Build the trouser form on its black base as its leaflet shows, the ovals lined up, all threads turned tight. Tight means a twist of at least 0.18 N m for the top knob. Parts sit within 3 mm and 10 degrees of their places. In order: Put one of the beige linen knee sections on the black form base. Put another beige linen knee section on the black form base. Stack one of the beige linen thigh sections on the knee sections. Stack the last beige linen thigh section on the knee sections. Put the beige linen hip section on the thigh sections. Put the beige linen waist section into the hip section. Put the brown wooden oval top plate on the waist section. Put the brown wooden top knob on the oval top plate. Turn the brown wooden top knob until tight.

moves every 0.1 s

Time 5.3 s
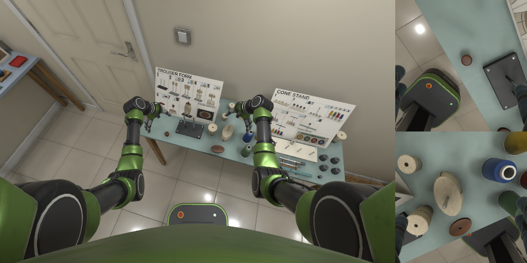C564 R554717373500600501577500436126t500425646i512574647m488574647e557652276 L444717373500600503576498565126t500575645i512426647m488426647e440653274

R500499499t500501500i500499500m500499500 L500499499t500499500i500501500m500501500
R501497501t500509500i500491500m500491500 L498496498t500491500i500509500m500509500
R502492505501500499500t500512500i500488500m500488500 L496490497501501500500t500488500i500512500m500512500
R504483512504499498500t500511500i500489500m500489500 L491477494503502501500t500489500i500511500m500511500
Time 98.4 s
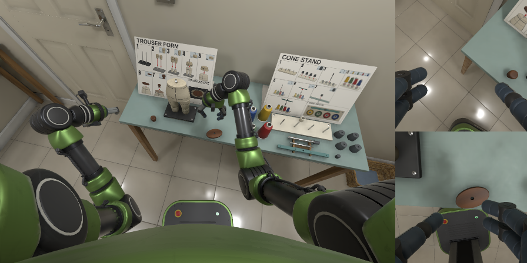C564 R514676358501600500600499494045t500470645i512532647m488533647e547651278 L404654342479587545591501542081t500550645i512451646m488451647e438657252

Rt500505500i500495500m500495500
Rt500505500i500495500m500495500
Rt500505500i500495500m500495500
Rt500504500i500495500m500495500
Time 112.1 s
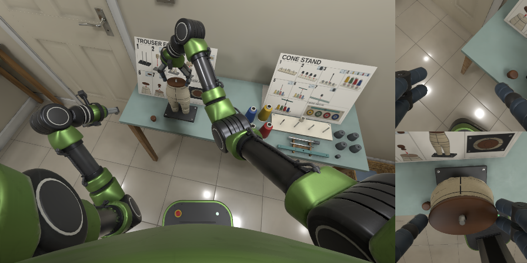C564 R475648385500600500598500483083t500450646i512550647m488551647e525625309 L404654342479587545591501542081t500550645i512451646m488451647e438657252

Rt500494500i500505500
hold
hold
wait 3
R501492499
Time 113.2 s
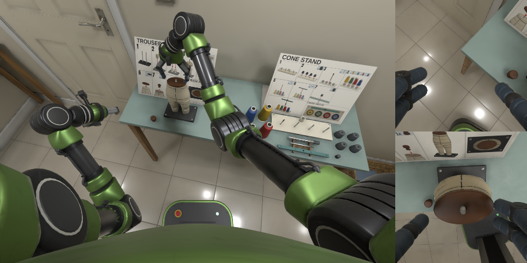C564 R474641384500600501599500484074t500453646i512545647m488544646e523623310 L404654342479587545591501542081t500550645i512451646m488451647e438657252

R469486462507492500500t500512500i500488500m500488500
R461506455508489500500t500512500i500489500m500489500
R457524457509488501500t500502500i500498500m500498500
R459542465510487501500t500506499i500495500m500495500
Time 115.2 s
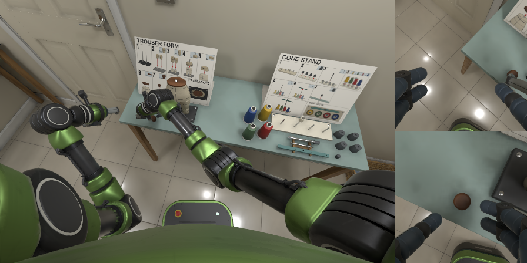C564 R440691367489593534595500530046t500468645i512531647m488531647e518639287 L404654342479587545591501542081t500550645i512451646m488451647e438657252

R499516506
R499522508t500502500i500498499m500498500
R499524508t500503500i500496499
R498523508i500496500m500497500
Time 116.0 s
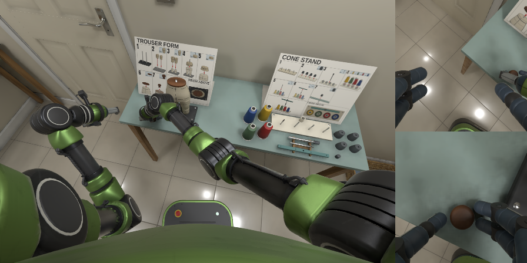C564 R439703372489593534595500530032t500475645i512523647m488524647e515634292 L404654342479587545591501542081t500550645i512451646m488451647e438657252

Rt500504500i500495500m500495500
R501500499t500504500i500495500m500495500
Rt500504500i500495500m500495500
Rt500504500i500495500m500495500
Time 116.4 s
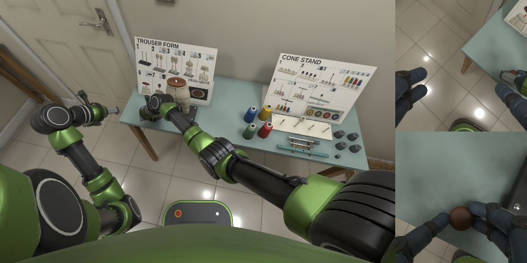C564 R439704372489593534595500530023t500479645i512517647m488519647e515634292 L404654342479587545591501542081t500550645i512451646m488451647e438657252

Rt500499500i500495500m500500499
Ri500498500
Rt500504499i500498499m500496499
Rt500509498i500497499m500494499
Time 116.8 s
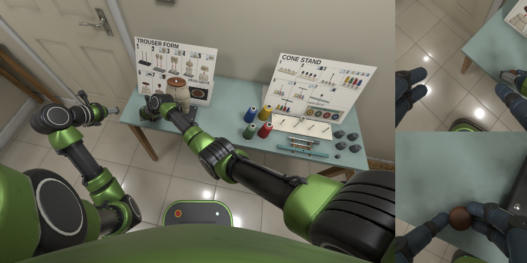C564 R439704372489593534595500530022t500478645i512516647m488518646e515634292 L404654342479587545591501542081t500550645i512451646m488451647e438657252

Rt500506499i500498499m500495500
Rt500506499i500497499m500495499
R501496499t500506498i500496498m500494498
R501490499
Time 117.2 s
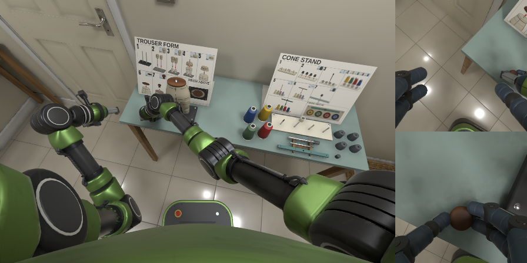C564 R439703372489593534595500530021t500480645i512516646m488518647e515634292 L404654342479587545591501542081t500550645i512451646m488451647e438657252

R501479499500499500500
R501464499500498500500
R502450500500497500500
R504439501500495500500
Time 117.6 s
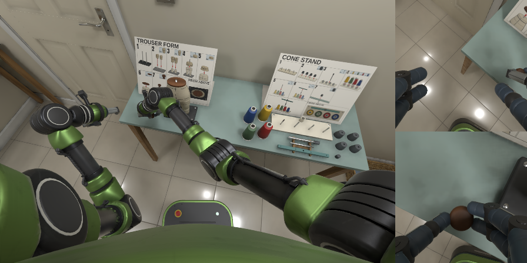C564 R439692372488593534594500533021t500480645i512516646m488518647e516635291 L404654342479587545591501542081t500550645i512451646m488451647e438657252

R507434501499493499500
R510431502499492499500t500507498i500495499m500493498
R513431504499492499500m500492498
R517431505499492499500t500508497i500494498m500492497
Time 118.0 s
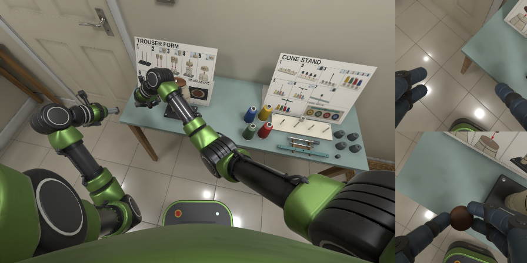C564 R442671373486594532591500541020t500480645i512516647m488518647e517634293 L404654342479587545591501542081t500550645i512451646m488451647e438657252

R521432506500492499500
R525434507500492498500
R530436509499491499500
R536440511499491499500
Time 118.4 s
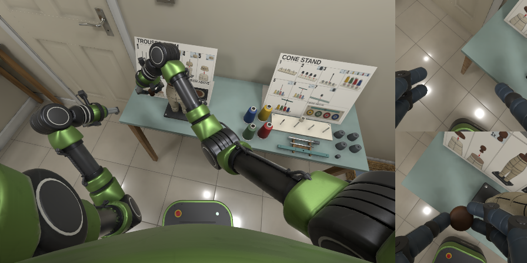C564 R449650376484594531587499549020t500480645i512515646m488518646e517630299 L404654342479587545591500542081t500550645i512451646m488451647e438657252

R543445514499491499500
R549452516499492499500
R553463517499492499500
R554477517499492499500
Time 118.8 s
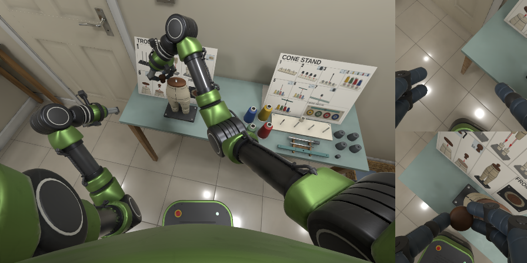C564 R464636381482594529582499557020t500480645i512515646m488518646e522626306 L404654342479587545591500542081t500550645i512451646m488451647e438657252

R547491515500493499500
R534503510500495499500
R520507505500497499500
R510506502
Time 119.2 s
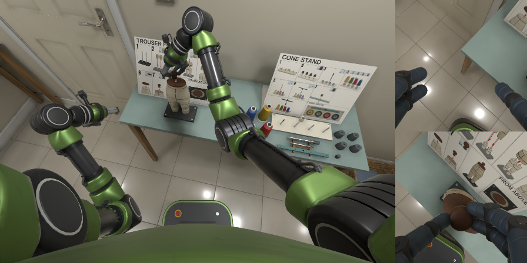C564 R474636384481594527579498561020t500480645i512515646m488518646e527625309 L404653342479587545591501542081t500550645i512451646m488451647e438657252

Rt500505499i500497499m500494498
hold
hold
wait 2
R501502499
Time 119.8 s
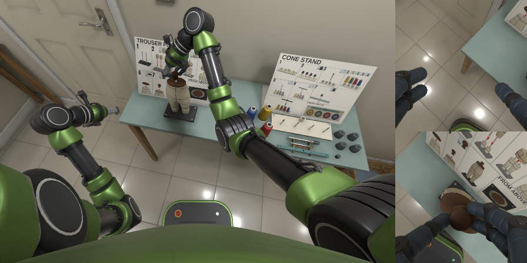C564 R475637384482594527579498561021t500479645i512516646m488518646e527625309 L404654342479587545591501542081t500550645i512451646m488451647e438657252

R501504499499500501500
R501506499
R502507499
R502507499500500501500
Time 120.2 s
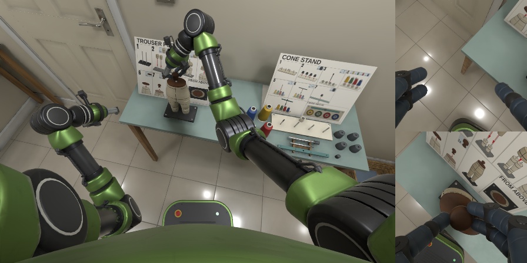C564 R475639385481595526579499561021t500479645i512516646m488518646e528626309 L404654342479587545591501542081t500550645i512451646m488451647e438657252

R501507499
R501506499
R501505499
R501503499
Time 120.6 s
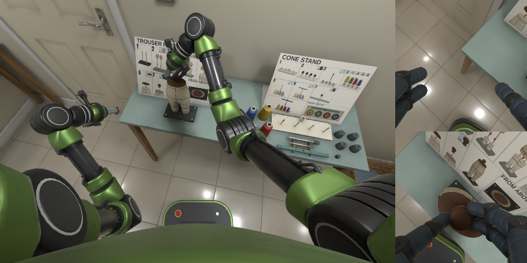C564 R475641385480594527579499561021t500479645i512516646m488518646e528627308 L404654342479587545591501542081t500550645i512451646m488451647e438657252

hold
Rt500506498m500493498
Rt500507498i500496499
Rt500508497m500492497
Rt500508498i500495499
R501499499
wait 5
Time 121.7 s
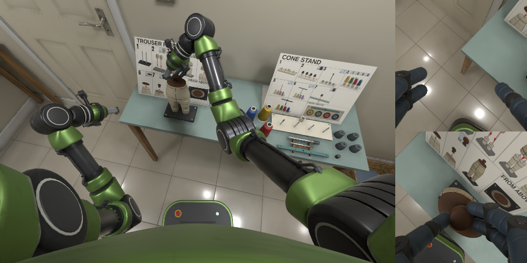C564 R475641385480594527579499561020t500480645i512515647m488518646e528627308 L404654342479587545591501542081t500550645i512451646m488451647e438657252

R501500498501510501500t500509497i500494498m500490497
R500500498502523502500t500510497
R499500498502542502500
R499500498502557501500
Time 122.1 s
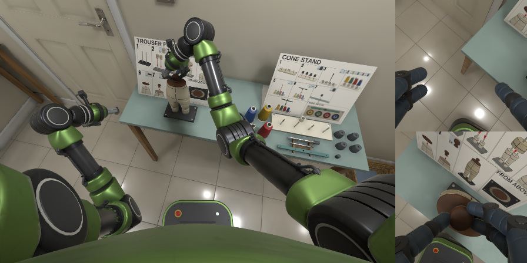C564 R475641385485594531590499544020t500480645i512515647m488518646e528630305 L404653342479587545591501542081t500550645i512451646m488451647e438657252

R498500498501567501500
R498500499501572501500
R497500500502574501500
R497500500502573501500t500507498i500496499m500493498
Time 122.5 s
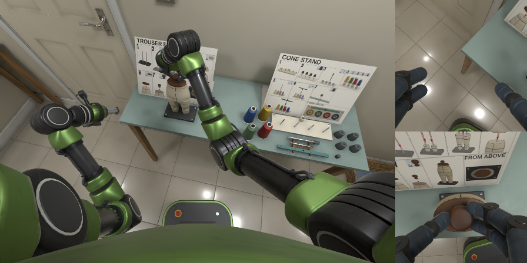C564 R475641385511594532596499471020t500480645i512515647m488518646e523634298 L404654342479587545591501542081t500550645i512451646m488451647e438657252

R498500500502563500500t500502499i500499499m500497499
R499500500502547500500t500499500i500501500m500501500
R500500500502520500500t500498500i500502500m500502500
R501500499502493500500t500497500i500503500m500503500
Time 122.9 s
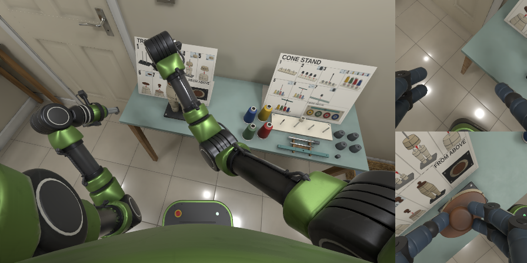C564 R475641385527594522566499424023t500478645i512516647m488519646e516630297 L405654342479587545591501542081t500550645i512451646m488451647e438657252

R502499498501464500500t500496500i500504500m500504500
R504499497501443500500t500496500i500509500m500505500
R505499498500429500500t500498500i500507500
R504498498500423501500
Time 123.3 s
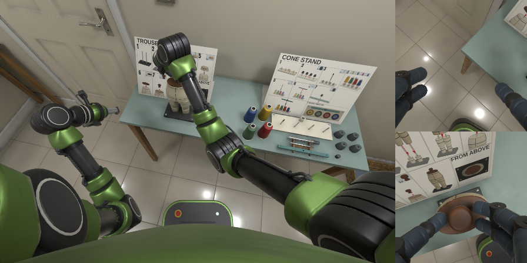C564 R475642385514593533593498464033t500474645i512524647m488524646e522634297 L405653342479587545591500542081t500550645i512451646m488451647e438657252

R503498499500420502500i500501500
R503497500500422502500t500504500i500495500m500496500
R503497500500432503500t500512500i500488500m500489500
R502496500500449503500m500489500
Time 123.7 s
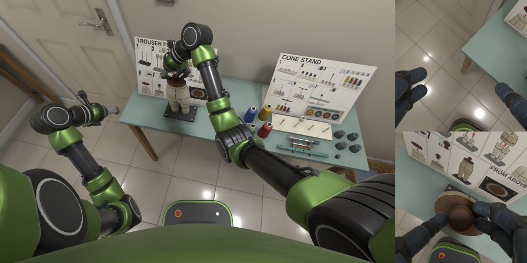C564 R475642385486594532589498545026t500478645i512521647m488521646e528630304 L404654342479587545591501542081t500550645i512451646m488451647e438657252

R501497499499477502500t500501499i500499499m500500499
R501498498499506501500t500504497i500500498m500498498
R500499498500536500500t500508495i500497497m500495497
R499499497500558500500t500508497i500496498m500494498
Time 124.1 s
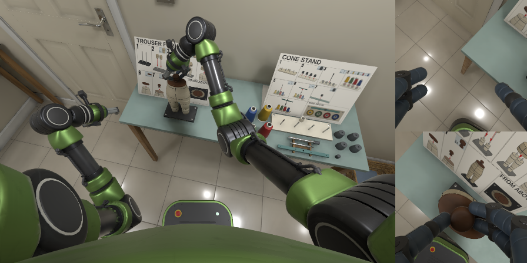C564 R475641385482594530586500551022t500480644i512517645m488520646e529629305 L404654342479587545591501542081t500550645i512451646m488451647e438657252

R498499498500571500500t500508498i500494499m500492498
R497499498501576501500
R497499499501579501500
R497499500502577501500t500506498i500496499m500494499
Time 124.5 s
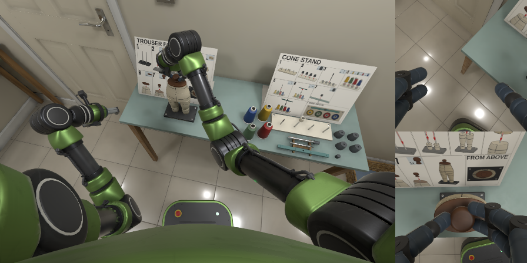C564 R475642385510594533597498474021t500481645i512516646m488520646e523634298 L404654342479587545591501542081t500550645i512451646m488451647e438657252

R498499501503566501500t500502499i500499499m500498499
R498499501503550500500t500499500i500501500m500501500
R500499500502522500500t500498500i500503500m500502500
R501499498501494500500t500497500i500504500m500503500
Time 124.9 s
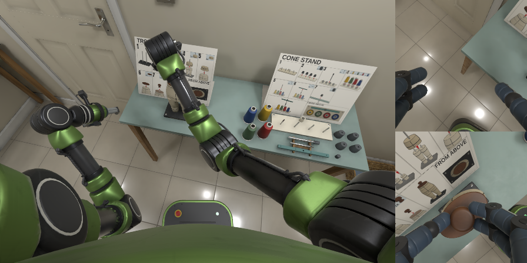C564 R475642385527594523566500425024t500479645i512518646m488521646e516631297 L405654342479587545591501542081t500550645i512451646m488451647e438657252

R503499497501464500500t500497500m500503500
R504499497500442500500i500503500m500502500
R505499498500429500500t500498500i500504500
R504498499501423501500m500501500
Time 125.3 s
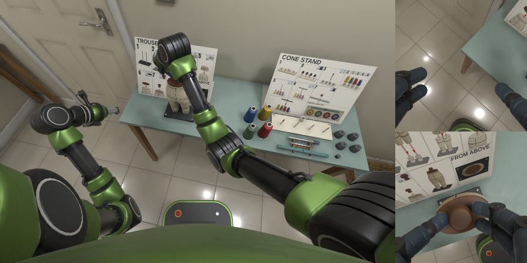C564 R475642385514594532593498465030t500476645i512522646m488524646e522634297 L405653342479587545591501542081t500550645i512451646m488451647e438657252

R503498500501421502500
R503497500500422502500t500502501i500497501m500496500
R503497500500432502500t500510501i500490501m500489500
R502497499500448502500t500508501i500493501m500492501
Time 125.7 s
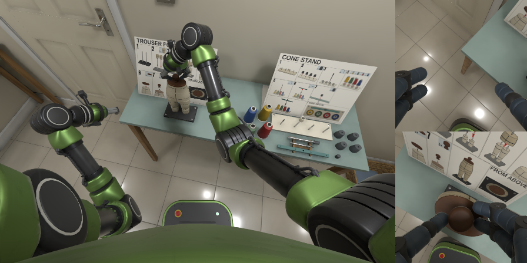C564 R475642385486594532589498545026t500478646i512521647m488520646e528630304 L404654342479587545591501542081t500550645i512451646m488451647e438657252

R502497499499477502500t500502499i500499499m500499499
R501498498499506501500t500505496i500500498m500496497
R499499498499536500500t500508495i500496497m500493496
R498499497500558500500t500508497
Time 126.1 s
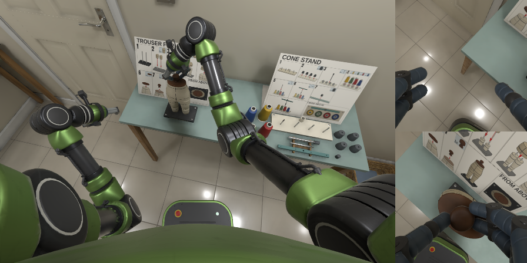C564 R475642385482594530586499551021t500480644i512518645m488519646e529629305 L404654342479587545591501542081t500550645i512451646m488451647e438657252

R498499498500571500500t500508498i500495499m500492498
R498499498501576501500
R498499499502578501500
R498499500503577501500t500506498i500497499m500495499
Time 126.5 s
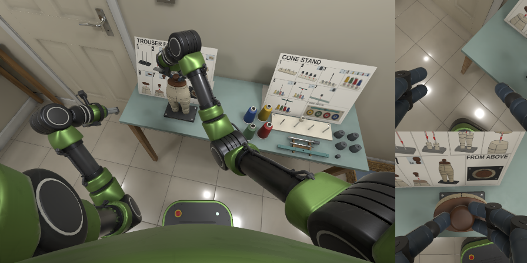C564 R475642385510594532597498475021t500480644i512517645m488518646e523634298 L404654342479587545591501542081t500550645i512451646m488451647e438657252

R498499501503566501500t500502499i500499499m500498499
R498499501503550500500t500499500i500501500m500501500
R500499500502522500500t500498500i500503500m500502500
R501499499501494500500t500497500i500504500m500503500
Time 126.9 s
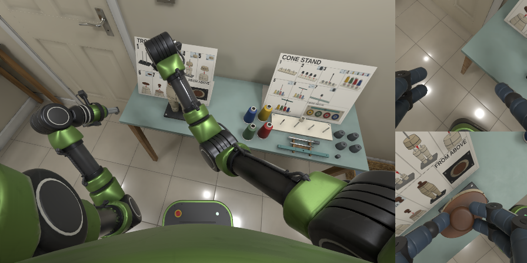C564 R475642385527594523566499425024t500479644i512518645m488520646e516631297 L405654342479587545591501542081t500550645i512451646m488451647e438657252

R503499497501464500500i500503500
R504499497500442500500t500499500m500502500
R505499497500429500500t500499500i500503500m500502500
R504498499500423501500t500499501i500503501
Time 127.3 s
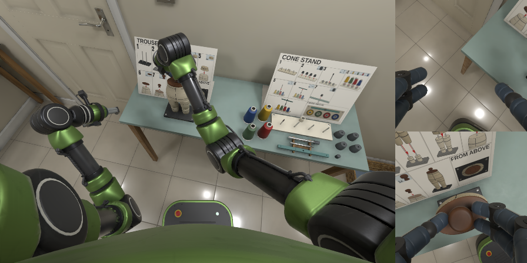C564 R475642385514594532593498464029t500476645i512521645m488523646e522634297 L405653342479587545591501542081t500550645i512451646m488451647e438657252

R503498500500420502500
R503497500500422502500t500498501i500498501m500497501
R502496500500432503500i500490501m500490501
R502496499500447503500t500504499i500498500m500499500
